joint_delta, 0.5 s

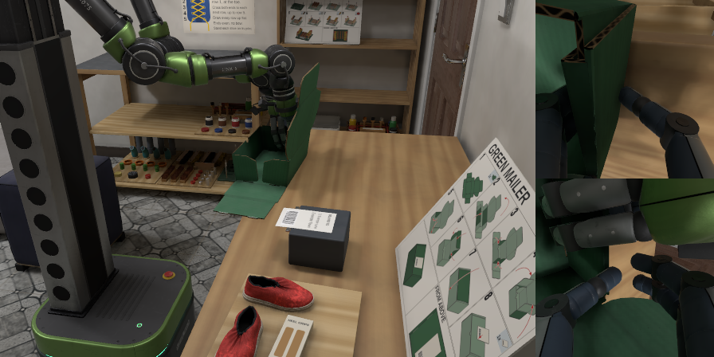R joints -24 30 63 1 -83 -62, 635 122 906, 15 71 -69, -6 70 71, 9, tips 0 -12 144, 12 14 147, -12 15 146. L joints -13 14 79 -30 -85 -75, 596 135 832, 22 -22 -95, 10 98 -20, 7, tips 0 2 145, 12 -21 146, -12 -22 147. Torso joints 695. Base. Camera 795 -1217 1378, -17 88 -44, 98 18 -1

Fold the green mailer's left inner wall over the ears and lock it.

R505499471501528494509t500491503i500500500m500500500 L501502496501501500493t500498499i500503499m500504499 B500500500
